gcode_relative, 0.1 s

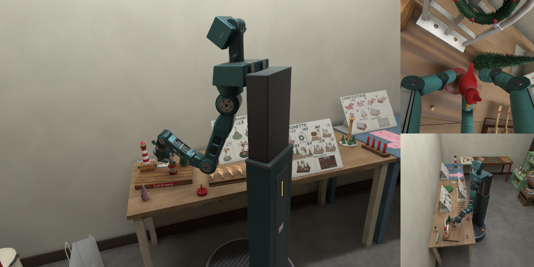R 501 44 132, 21 -59 -78, -73 -62 27, 42, tips 0 -29 152, 25 15 152, -25 15 152. Base. Camera -535 863 783, 64 -68 -36, -75 -65 -10

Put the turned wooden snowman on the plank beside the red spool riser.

G91 G1 X0.0 Y0.0 Z0.0 A0.0 B0.0 C0.0 S48.4
